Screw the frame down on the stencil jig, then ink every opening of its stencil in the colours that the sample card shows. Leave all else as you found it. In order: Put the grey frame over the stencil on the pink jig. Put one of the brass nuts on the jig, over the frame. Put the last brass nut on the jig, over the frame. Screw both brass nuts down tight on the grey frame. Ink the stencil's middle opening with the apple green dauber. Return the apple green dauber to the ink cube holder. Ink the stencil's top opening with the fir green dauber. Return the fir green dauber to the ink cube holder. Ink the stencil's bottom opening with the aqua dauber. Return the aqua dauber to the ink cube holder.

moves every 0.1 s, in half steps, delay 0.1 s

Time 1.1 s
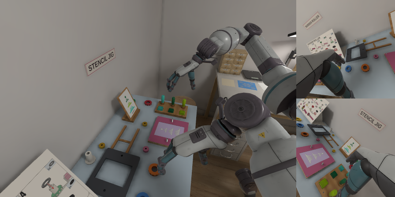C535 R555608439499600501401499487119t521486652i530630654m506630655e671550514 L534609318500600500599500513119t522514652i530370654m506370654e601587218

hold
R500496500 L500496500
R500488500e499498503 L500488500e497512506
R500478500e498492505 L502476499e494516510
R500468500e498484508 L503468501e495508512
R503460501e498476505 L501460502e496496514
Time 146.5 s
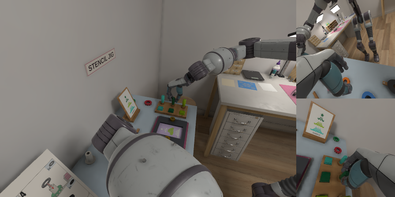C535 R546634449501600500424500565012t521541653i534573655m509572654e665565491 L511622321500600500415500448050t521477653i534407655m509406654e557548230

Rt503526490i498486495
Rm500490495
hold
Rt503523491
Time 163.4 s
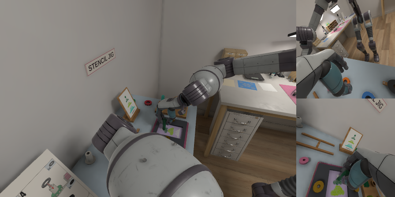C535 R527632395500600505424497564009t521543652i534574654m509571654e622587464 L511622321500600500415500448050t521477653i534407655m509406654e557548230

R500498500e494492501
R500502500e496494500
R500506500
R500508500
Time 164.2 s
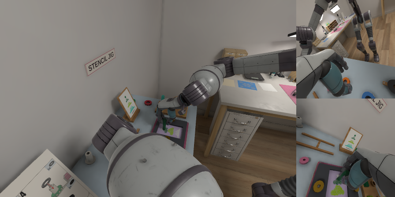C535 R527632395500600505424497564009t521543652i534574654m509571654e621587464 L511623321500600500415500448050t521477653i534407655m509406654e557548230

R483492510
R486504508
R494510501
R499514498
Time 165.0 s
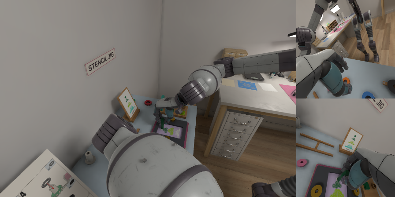C535 R525632396500600505424497564009t521543652i534574654m509571654e621587463 L511622321500600500415500448050t521477653i534407655m509406654e557548230

R499498498
R499502498
R500508500t504520493i496483493
R500506500
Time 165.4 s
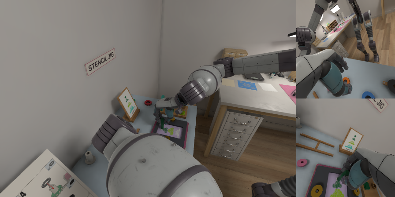C535 R524632396500600505424497564009t521543652i534574654m509571654e621587463 L511623321500600500415500448050t521477653i534407655m509406654e557548230

hold
R500496500
R497488499t504521492m499494497
R490488494e488490495
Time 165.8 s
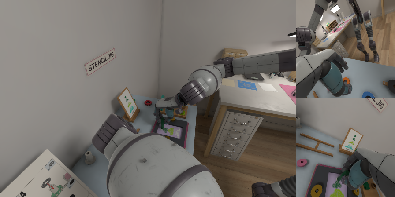C535 R525632396500600505424497564009t522543652i533574654m509571654e621587463 L511623321500600500415500448050t521477653i534407655m509406654e557548230

R487492489
R491502491t504522492i497482493m500494497
R496512497t504523491m500493497
R500514500
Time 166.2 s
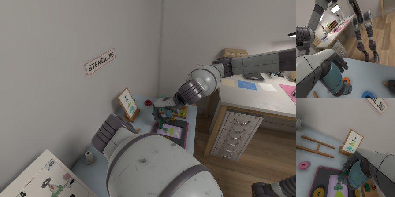C535 R523631395500600505424497564009t522543652i533574654m508571653e619586462 L511623321500600500415500448050t521477653i534407655m509406654e557548230

R501512502
R500508500
hold
R502500499
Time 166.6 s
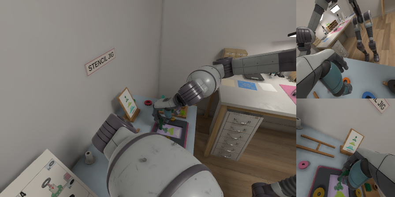C535 R522632395500600505424497564009t522544652i533574654m508571653e619587462 L511622321500600500415500448050t521477653i534407655m509406654e557548230

R500498500
R500502500t503523491i498481492
R500506500
hold
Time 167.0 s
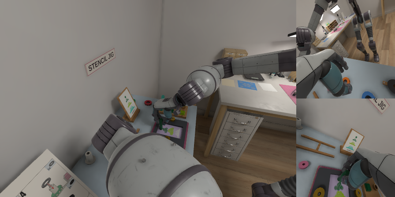C535 R522632395500600505424497564008t521544652i534574654m508571653e619587462 L511622321500600500415500448050t521477653i534407655m509406654e557548230

hold
R500496500
R500488500
R505486497
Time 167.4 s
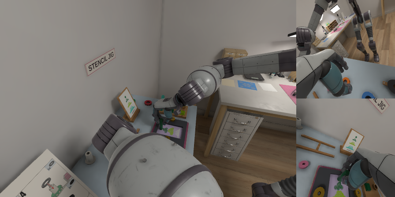C535 R523632395500600505424497564008t521543652i534573654m508571653e619587462 L511623321500600500415500448050t521477653i534407655m509406654e557548230

R512492493
R510504494t503522492m500494497
R505512497
R500514500
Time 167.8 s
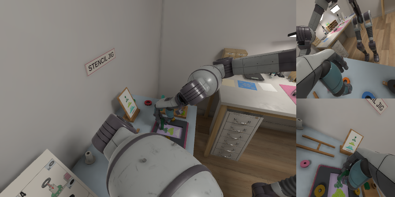C535 R524631394500600505424497564008t521543652i534573654m508571653e619587462 L511622321500600500415500448050t521477653i534407655m509406654e557548230

R498512501
hold
hold
R500500500
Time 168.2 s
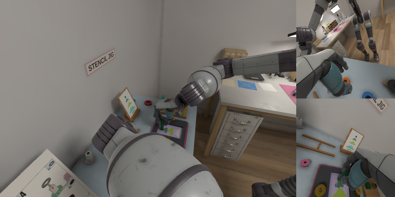C535 R524632394500600505424497564008t521543652i534573654m509571653e620588462 L511622321500600500415500448050t521477653i534407655m509406654e557548230

R500496500e494492501
R500500500
R500506500
R502508499
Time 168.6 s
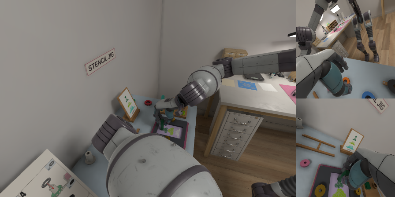C535 R524632394500600505424497564008t521543652i534573654m509571653e619587462 L511623321500600500415500448050t521477653i534407655m509406654e557548230

hold
R500496500
R500484500499500498500
R500464504
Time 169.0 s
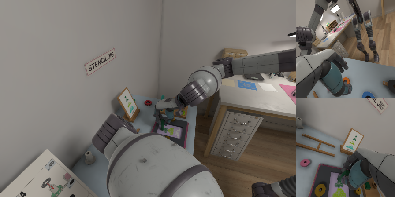C535 R524631394500600505424497564008t521543652i534573654m509571653e619587462 L511622321500600500415500448050t521477653i534407655m509406654e557548230

R506450510
R517452530
R528466546e533472539
R528482551e539474540
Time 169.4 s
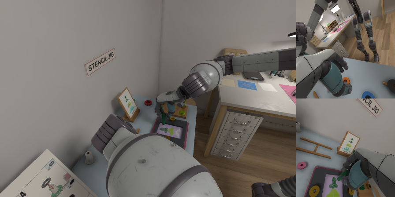C535 R527623398500600505424497564008t521543652i534573654m509571653e620584465 L511622321500600500415500448050t521477653i534407655m509406654e557548230

R522488540
R513496520
R504498507
hold
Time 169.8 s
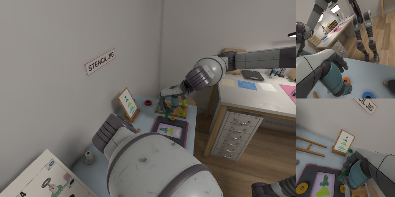C535 R531621405500600504424497564008t521543652i534573654m509571653e627580471 L511622321500600500415500448050t521477653i534407655m509406654e557548230

hold
R510500531
R523500565
R533500596e579466555
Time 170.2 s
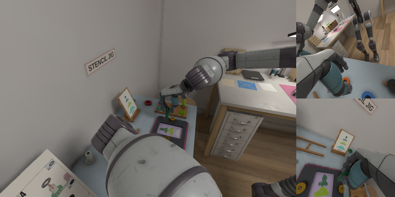C535 R532621408500600505424497564008t521543652i534573654m509571653e628580472 L511623321500600500415500448050t521477653i534407655m509406654e557548230

R539500607e590458558
R540500613e596454556
R540502613e599456550
R538504609e595452543
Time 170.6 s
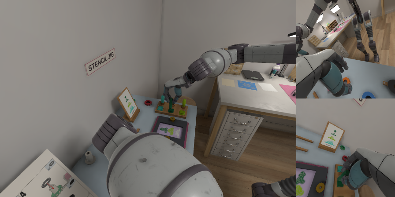C535 R540621430500600505424497564008t521543652i534573654m509571653e646572484 L511623321500600500415500448050t521477653i534407655m509406654e557548230

R536508601500502500500e587452536
R527526572
R515542540t504523492i496481492m500494498
R503534514
